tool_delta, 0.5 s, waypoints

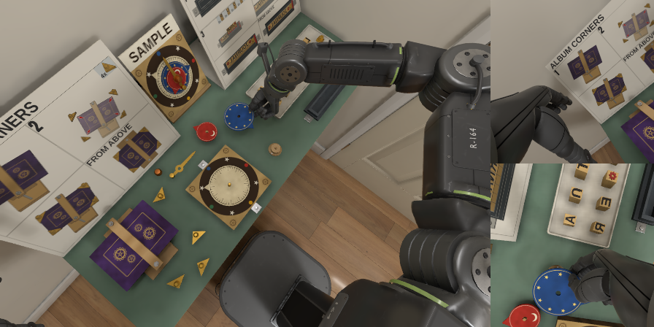R 54 614 323, -74 61 -30, 56 79 23, 0, tips 18 54 94, 20 63 106, 5 62 105, -8 34 56, -18 33 50. L -307 430 -104, 0 100 0, 79 0 -62, 81, tips 13 10 103, 18 -89 104, 3 -90 105, -11 -90 102, -24 -88 86. Base. Camera 685, 8 96 27, 100 -8 0

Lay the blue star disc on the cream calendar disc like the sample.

R430454537500440454501t500503498i500497500m500498499r500500500l501500501 L500500500500500500500 B500500500
